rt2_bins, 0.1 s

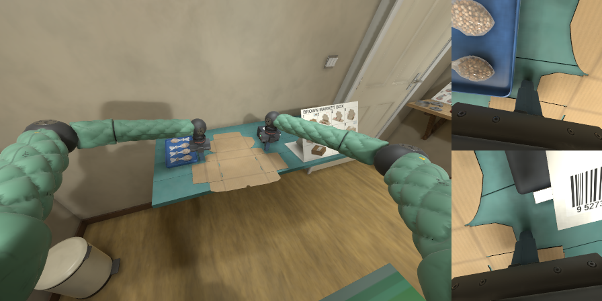R 915 -189 13, -1 0 -100, 29 -96 0, 0. L 796 203 14, 0 0 -100, 29 -96 0, 0. Base. Head 4 39. Camera 151 14 614, 77 6 -64, 8 -100 0

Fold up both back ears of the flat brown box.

0 128 128 126 128 128 128 254 128 128 126 128 128 128 255 128 128 128 128 128
